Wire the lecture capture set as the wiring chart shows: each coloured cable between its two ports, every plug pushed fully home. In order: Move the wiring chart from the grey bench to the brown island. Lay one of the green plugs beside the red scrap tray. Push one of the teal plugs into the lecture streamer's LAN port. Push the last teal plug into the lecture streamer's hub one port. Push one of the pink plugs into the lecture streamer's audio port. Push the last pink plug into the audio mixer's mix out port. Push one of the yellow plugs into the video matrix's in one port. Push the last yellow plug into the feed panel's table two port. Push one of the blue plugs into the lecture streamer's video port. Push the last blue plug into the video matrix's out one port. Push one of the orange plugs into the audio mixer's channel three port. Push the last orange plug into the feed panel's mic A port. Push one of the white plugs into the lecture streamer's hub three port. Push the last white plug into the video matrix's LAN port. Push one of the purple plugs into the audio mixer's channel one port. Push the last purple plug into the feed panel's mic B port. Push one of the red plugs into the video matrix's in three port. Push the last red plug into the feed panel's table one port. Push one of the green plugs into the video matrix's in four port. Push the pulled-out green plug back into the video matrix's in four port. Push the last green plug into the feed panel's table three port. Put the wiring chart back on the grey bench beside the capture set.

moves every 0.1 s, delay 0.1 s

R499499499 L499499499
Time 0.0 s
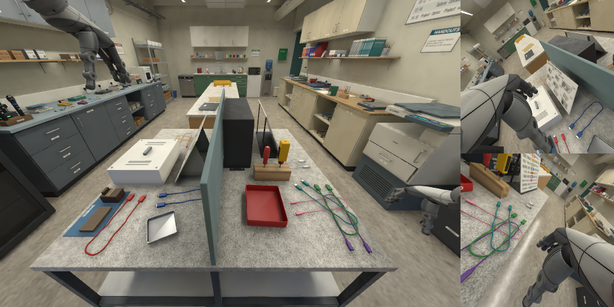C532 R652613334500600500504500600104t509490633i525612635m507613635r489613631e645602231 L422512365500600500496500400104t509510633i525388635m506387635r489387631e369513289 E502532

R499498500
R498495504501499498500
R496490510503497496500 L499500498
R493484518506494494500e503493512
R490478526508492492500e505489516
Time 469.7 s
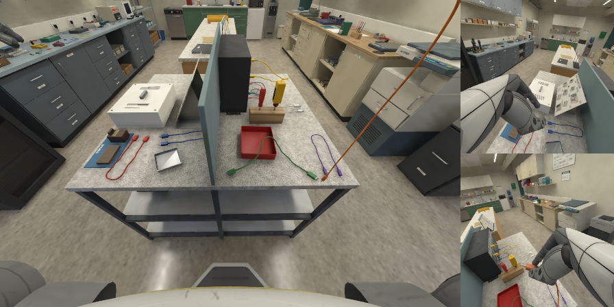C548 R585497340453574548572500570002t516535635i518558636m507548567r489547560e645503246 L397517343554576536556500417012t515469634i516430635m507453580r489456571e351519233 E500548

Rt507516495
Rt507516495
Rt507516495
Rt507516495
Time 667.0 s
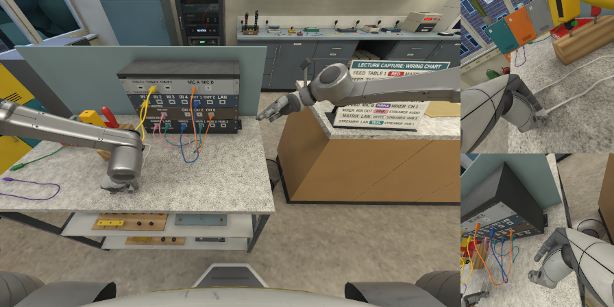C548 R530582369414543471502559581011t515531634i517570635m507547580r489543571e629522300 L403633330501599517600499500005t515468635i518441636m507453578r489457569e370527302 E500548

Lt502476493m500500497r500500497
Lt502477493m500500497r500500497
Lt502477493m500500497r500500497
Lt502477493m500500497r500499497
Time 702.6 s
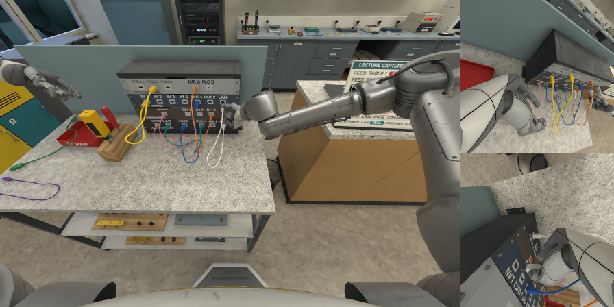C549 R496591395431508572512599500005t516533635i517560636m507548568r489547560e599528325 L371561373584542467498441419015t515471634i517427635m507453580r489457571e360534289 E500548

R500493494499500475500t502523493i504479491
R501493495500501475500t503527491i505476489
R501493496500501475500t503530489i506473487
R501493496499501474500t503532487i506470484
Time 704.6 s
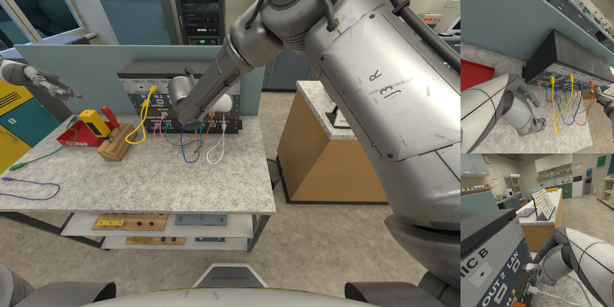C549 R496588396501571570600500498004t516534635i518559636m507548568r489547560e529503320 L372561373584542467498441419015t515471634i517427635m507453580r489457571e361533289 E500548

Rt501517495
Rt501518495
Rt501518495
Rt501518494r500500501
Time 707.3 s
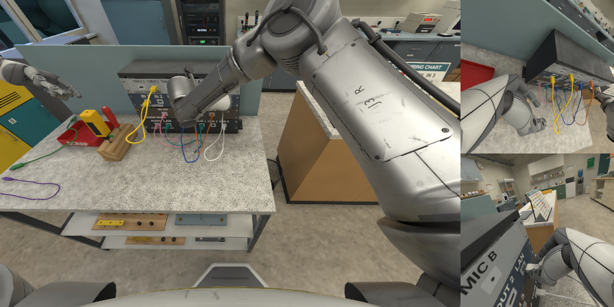C549 R496588402507568573600500490004t516533635i518559636m507548567r489547560e531512325 L372561374584542467498441419015t515471634i517427635m507453580r489457571e361533289 E500548

R502500502t503535485i507468482
R502501504t503535485
R502501505t503535485
R502500505t503535486
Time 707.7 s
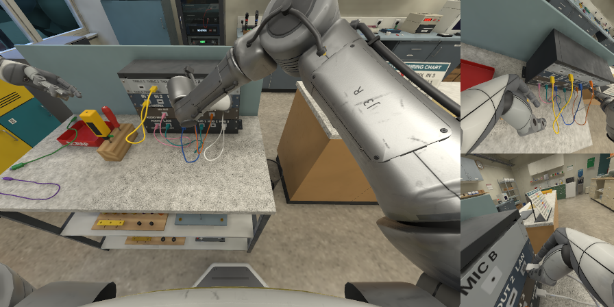C548 R496588402507568573600500490004t516534635i518559635m507548567r489547560e531513326 L372561374584542467498441419015t515471634i517427635m507453580r489457571e361534290 E500548

R502499505t503535486
R502499506t503535486
R502501507t503535486
R502502508t503535486
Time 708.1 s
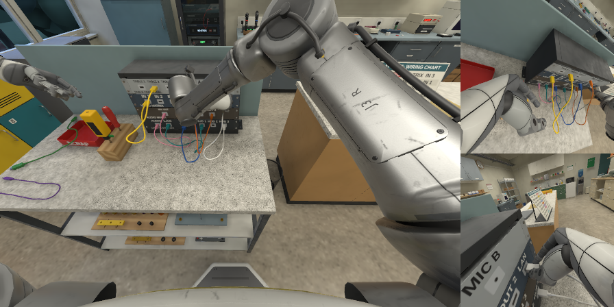C548 R496588404507568573600500490004t516534635i518559635m507548567r489547560e531514326 L372561374584542467498441419015t515471634i517427635m507453580r489457571e361534290 E500548

R503503507t503535486
R502501504t503535486
R502499504t504536485i506469484
Rt504536485
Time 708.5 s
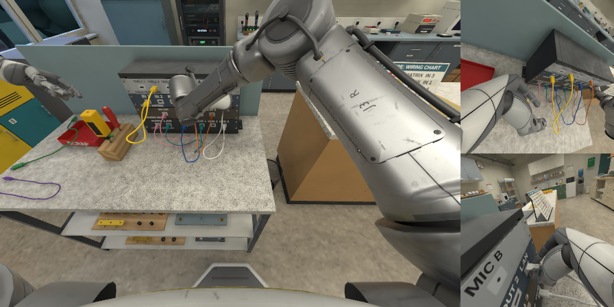C548 R496588405507568573600500490004t516534635i518559635m507548567r489547560e531515327 L372561374584542467498441419015t515471634i517427635m507453580r489457571e361534290 E500548

R503501504t504536485
Rt504536485
Rt504536485i506468483
R502500504t504536485
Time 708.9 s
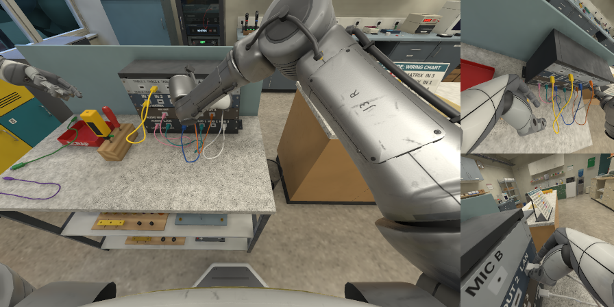C548 R496588405507568573600500490004t516534635i518559636m507548567r489547560e531515327 L372561374584542467498441419015t515471634i517427635m507453580r489457571e361534290 E500548

Rt504536485
Rt504536485
Rt504536485
Rt504534486i506470484
R502500503t502517495i503485494
R502499501t500499500i501500500
R502499500i500501500
hold
R501493493t500500499i499500500
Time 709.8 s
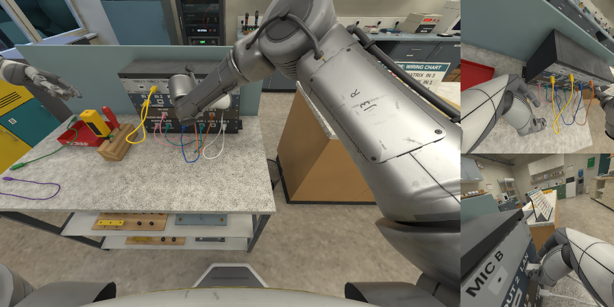C549 R496588405507568573600500490007t515531635i518561636m507548567r489547560e531514326 L372561374584542467498441419015t515471634i517427635m507453580r489457571e361534289 E500548

R500483481i499501500
R499471469t499497499i499506499m500500501r500499501
R498465461t499494500i499510499m500499505r500498505
R497461457t499496500i499510500r500499506e502465483
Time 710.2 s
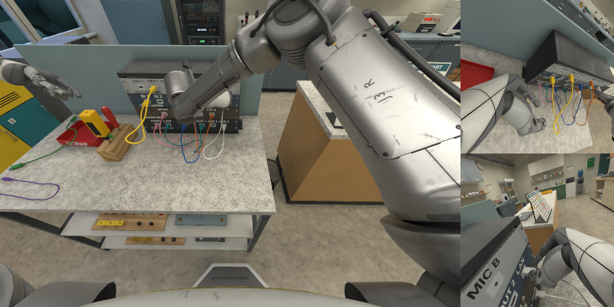C549 R496580396507567574600501490010t515530634i517564635m507548568r489546561e533503322 L372561373584542467498441419015t515471634i517427635m507453580r489457571e361533289 E500548

R497459455t500499500m500499508r500499506e501464480
R497460456t500502500m500500505r500499505e501466480
R498463459m500501504r500498504
R498468464m500500502r500499503
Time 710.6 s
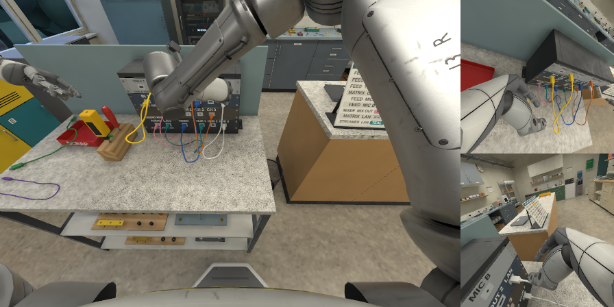C549 R494564379506567574600501491016t515528634i516572636m507547576r489544569e535488314 L372561374584542467498441419015t515471634i517427635m507453580r489457571e361534289 E500548

R499472469t500501500m500500502
R499480478m500500502r500500501
Rm500500502
R501498497m500500502
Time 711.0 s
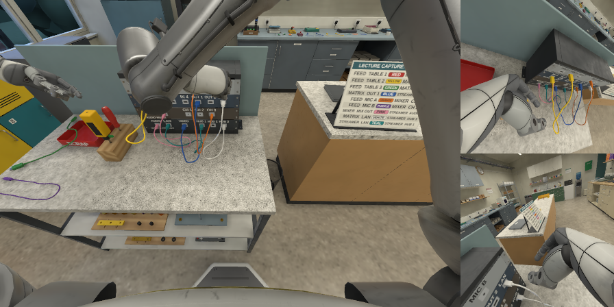C548 R493554368507567574600501491014t515529634i516572636m507547578r489543571e536482309 L372561374584542467498441419015t515471634i517427635m507453580r489457571e361534290 E500548

hold
hold
hold
hold
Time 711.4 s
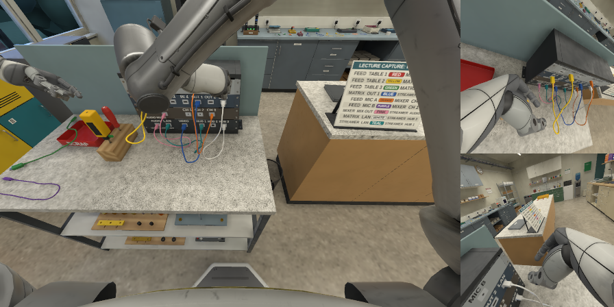C549 R493554368507568573600500490014t515529634i516572636m507547580r489543571e536482309 L372561374584542467498441419015t515471634i517427635m507453580r489457571e361534289 E500548

R502498497
hold
hold
hold
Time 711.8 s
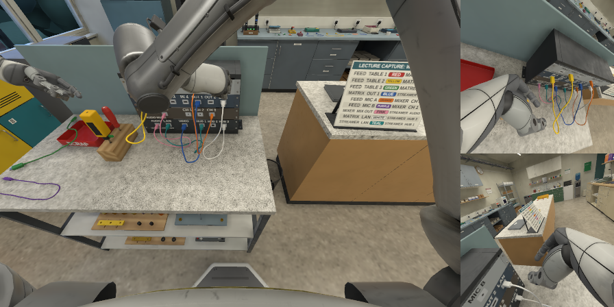C549 R493554368507568573600500490014t515529634i516572636m507547580r489543571e537482309 L372561374584542467498441419015t515471634i517427635m507453580r489457571e361534289 E500548

R501499499
R499499501501500502500
R497499505503498505500
R494499509504496508500
R491498512505495511500
R488496516507494514500
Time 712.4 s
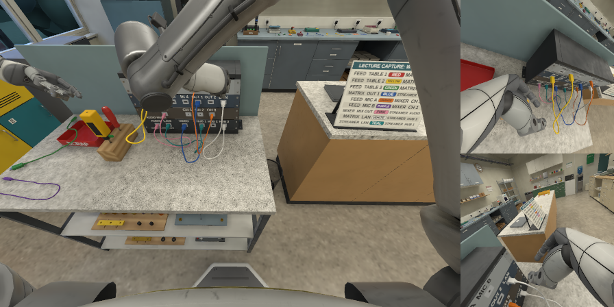C549 R490554371499565576599509494014t515529634i516572636m507547580r489543571e539482310 L372561374584542467498441419015t515471634i517427635m507453580r489457571e361534289 E500548

R486494519508492518500e519510512
R483491520509491521500e524512514
R481488521510489524500e527513515
R479483521511488527500e530514515
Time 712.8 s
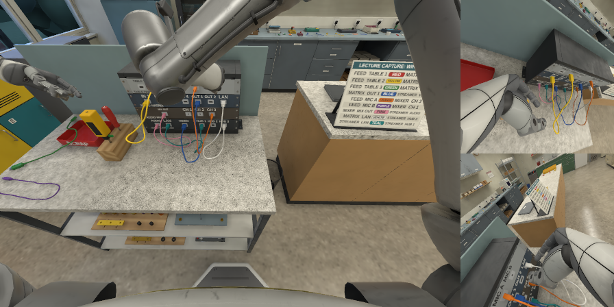C549 R484551378479555581595530504014t515529634i516572636m507547580r489543571e546485314 L372561374584542467498441419015t515471634i517427635m507453580r489457571e361533289 E500548

R478478519511486529500e534516515
R479473516511485530500
R482468513511483531500
R485464507511482532500
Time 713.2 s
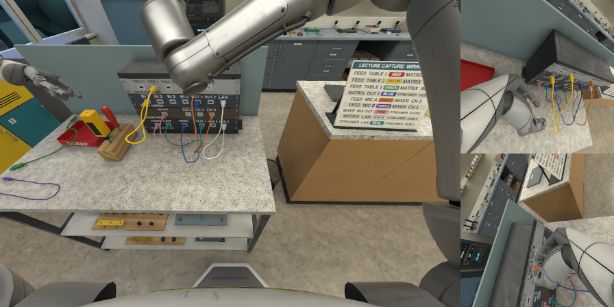C549 R473542387449527581574561526014t515529634i516572636m507547580r489543571e559490319 L372561374584542467498441419015t515471634i517427635m507453580r489457571e361534289 E500548

R490460500511480531500e546525510
R496459493511478530500e548526507
R502459484511476528500e550528504
R509463476511475524500e551530501
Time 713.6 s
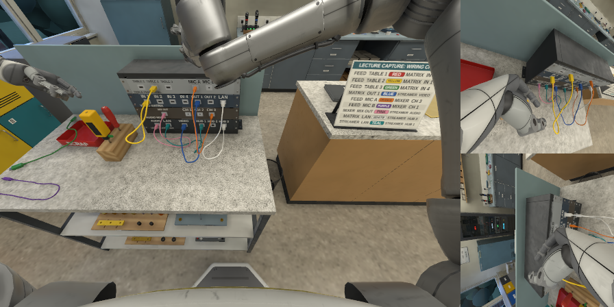C549 R466523387424483562527580554014t515529634i516572636m507547580r489543571e582501322 L372561373584542467498441419015t515471634i517427635m507453580r489457571e361534289 E500548

R515470469511474519500e551532498
R523477464511474514500e553532493
R535485463514476507500e557528485
R553491469518481498500e562523474
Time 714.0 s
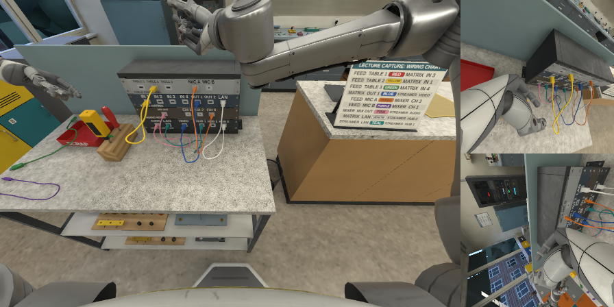C549 R472510373415457530487572568014t515529634i516572636m507547580r489543571e604511317 L371561373584542467498441419015t515471634i517427635m507453580r489457571e361534289 E500548

R568498479522488489500e565517462
R577505488523495482500e562511453
R579514492522499478500e556509448
R579523493520502475500
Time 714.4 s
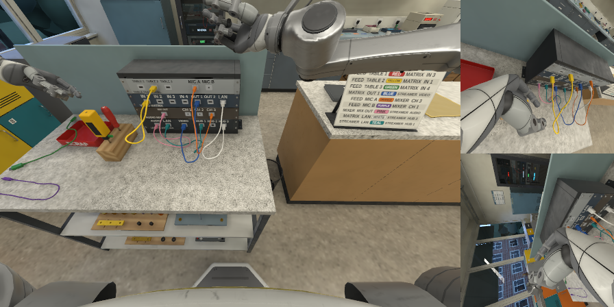C549 R499511365406468507488553584014t515529634i516572636m507547580r489543571e629513298 L371561373584542467498441419015t515471634i517427635m507453580r489457571e360534289 E500548

R580531495516505472500
R582536495513507470500e537506441
R585539495510509470500e531508441
R587541495507511470500
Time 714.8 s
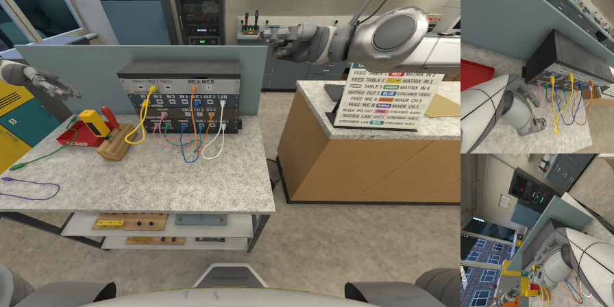C549 R532526363401504512513534593014t515529634i516572636m507547580r489543571e644516272 L371561374584542467498441419015t515471634i517427635m507453580r489457571e360534290 E500548

R588541492503512470500
R588538490501513471500
R586535488499514473500
R582532485498514475500
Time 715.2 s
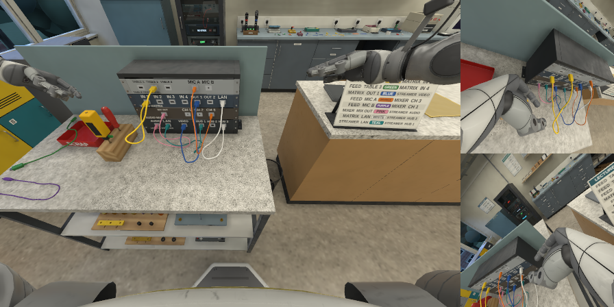C548 R568544360414541530540519590014t515529634i516572636m507547580r489543571e650517248 L371561374584542467498441419015t515471634i517427635m507453580r489457571e360534290 E500548

R578528483497514478500
R572523481496513480500
R564519480496512483500
R555514481496511485500
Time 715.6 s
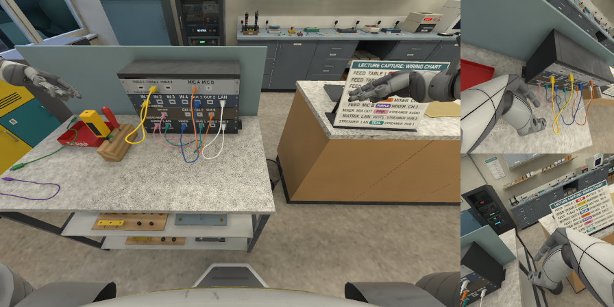C548 R599556354437565542560508579014t515529634i516572636m507547580r489543571e650518230 L371561374584542467498441419015t515471634i517427635m507453580r489457571e360534290 E500548

R545511483497509488500
R535508485497508490500
R524505488498506493500
R513502493e500503496
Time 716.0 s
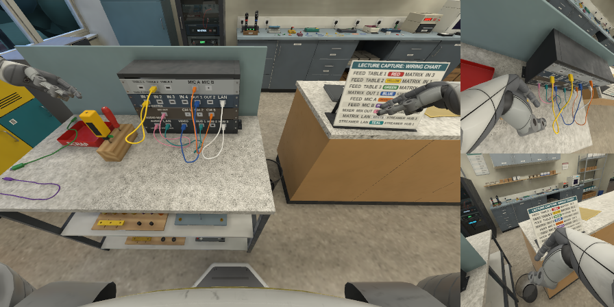C548 R616561348451575546570502572014t515529634i516572636m507547580r489543571e649518223 L371561374584542467498441419015t515471634i517427635m507453580r489457571e360534290 E500548

hold
hold
hold
hold
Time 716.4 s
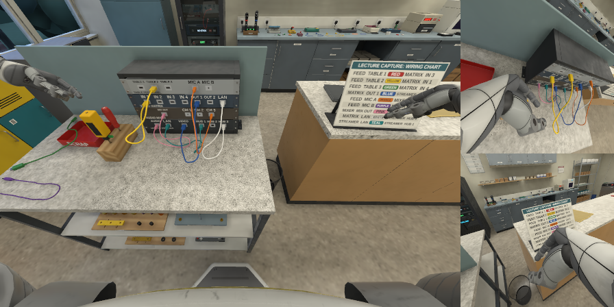C548 R619562346455576546572500570014t515529634i516572636m507547580r489543571e649519221 L371561374584542467498441419015t515471634i517427635m507453580r489457571e360534290 E500548

hold
hold
R500500499
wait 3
B500502500
B500508500
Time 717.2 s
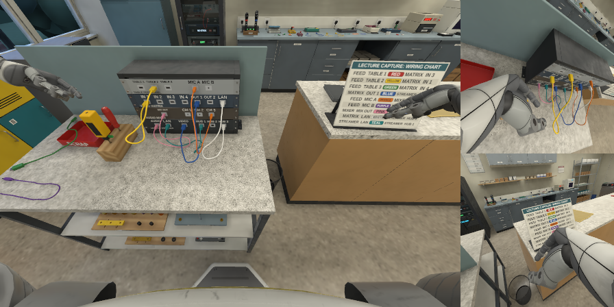C548 R619562346455576546571500570014t515529634i516572636m507547580r489543571e649519222 L371561374584542467498441419015t515471634i517427635m507453580r489457571e360534290 E500548

B500517500
R497498499 B500526500
B500534500
R496497499500500499500 B500542499
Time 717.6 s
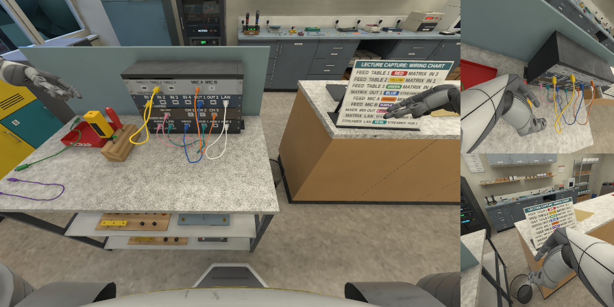C548 R619562347454576546571500570014t515529634i516572636m507547580r489543571e646519222 L371561374584543467498441419015t515471634i517427635m507453580r489457571e357534290 E500548

B499549499
B499555499
B499561500
B500565500
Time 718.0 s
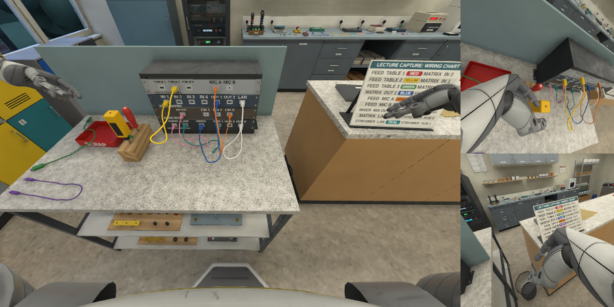C548 R619562346455576546571500570014t515529634i516572636m507547580r489543571e648519222 L371561374584542467498441419015t515471634i517427635m507453580r489457571e360534290 E500548

B500569499
B500572499
B499574499
R499499498 B499574500
